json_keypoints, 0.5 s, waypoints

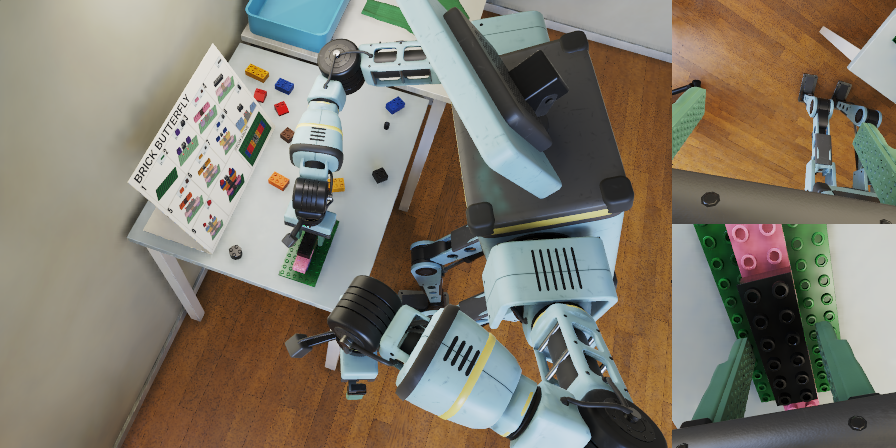R 446 -20 802, 0 0 -100, 94 -34 0, 46. L 386 355 1177, 0 0 -100, 0 -100 0, 110. Base. Camera 458 553 2023, -6 -45 -89, -100 2 5
{"right": {"points": [445.7, -19.9, 921.9, 414.4, -8.6, 802.0, 476.7, -31.4, 801.9]}, "left": {"points": [385.8, 355.1, 1296.7, 385.6, 290.0, 1176.8, 385.4, 420.0, 1176.7]}, "base": [0.0, 0.0, 0.000]}

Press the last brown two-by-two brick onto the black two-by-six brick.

{"right": {"points": [454.3, -63.1, 955.0, 422.8, -50.7, 835.2, 483.9, -76.3, 834.8]}, "left": {"points": [385.8, 355.1, 1296.2, 385.6, 290.1, 1176.3, 385.4, 420.1, 1176.2]}}
